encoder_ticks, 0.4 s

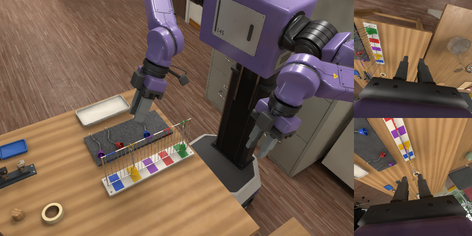R joints 126 0 55 83 -58 -64 112, 584 54 262, 48 3 -87, 27 95 18, 27. L joints 155 89 38 128 -54 -106 64, 425 342 268, 24 -4 -97, 15 99 0, 27. Torso joints 761. Camera 886 518 806, -49 -50 -71, -75 66 5
3485,2046,2672,2987,1386,1317,3324,27,3814,3055,2480,3501,1430,843,2772,27,761

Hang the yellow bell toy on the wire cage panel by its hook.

3479,2053,2700,2951,1475,1250,3275,27,3814,3055,2481,3500,1431,843,2772,27,761
